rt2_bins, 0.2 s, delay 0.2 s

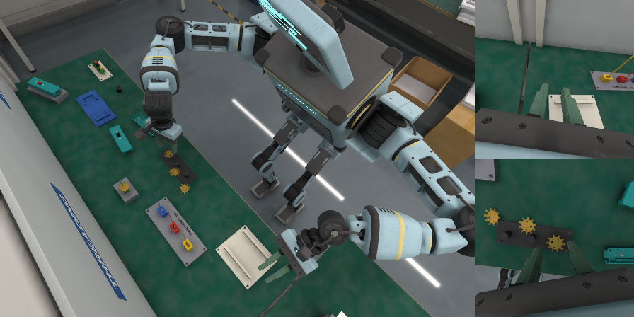R 551 -218 865, 7 5 -100, 34 -94 -2, 45. L 586 309 922, 81 -16 -57, -20 -98 0, 24. Base. Camera 768 334 1702, -38 -37 -85, -75 66 6

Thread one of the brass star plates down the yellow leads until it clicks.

0 128 128 122 128 128 128 151 128 128 128 128 128 128 200 128 128 128
